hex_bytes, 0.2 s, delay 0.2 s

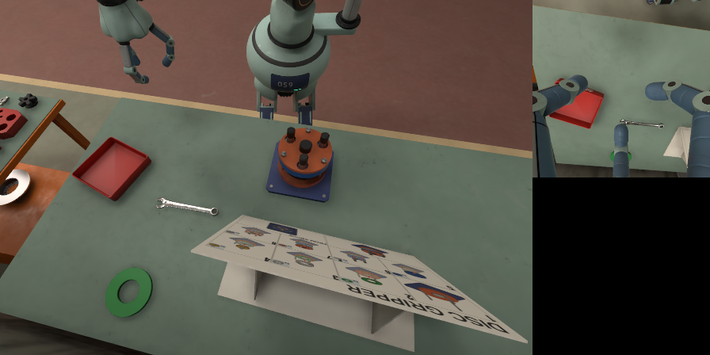R -280 384 502, 0 100 1, 82 1 -57, 68, tips 0 -50 147, 33 19 140, -33 19 140. Base. Camera 614, -2 88 48, 100 2 0

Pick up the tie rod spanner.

6EC98B7FB7FF7FB98FBED80086A7A57E17F180081F7F2800800800800
